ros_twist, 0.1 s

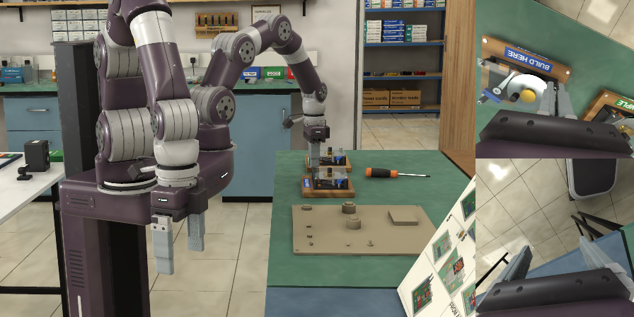R 284 -381 140, 0 0 -100, 0 100 0, 94. L 206 608 59, 0 1 -100, -51 86 1, 8. Base. Camera 770 -1223 529, -40 89 -23, 91 41 -2

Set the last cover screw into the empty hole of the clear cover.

right_twist: {linear: {x: 0.000, y: 0.000, z: 0.000}, angular: {x: 0.00, y: 0.00, z: 0.00}}
right_gripper: {position: 0.094}
left_twist: {linear: {x: 0.001, y: 0.004, z: 0.000}, angular: {x: 0.01, y: 0.04, z: -2.22}}
left_gripper: {position: 0.006}
cmd_vel: {linear: {x: 0.000, y: 0.000}, angular: {z: 0.00}}
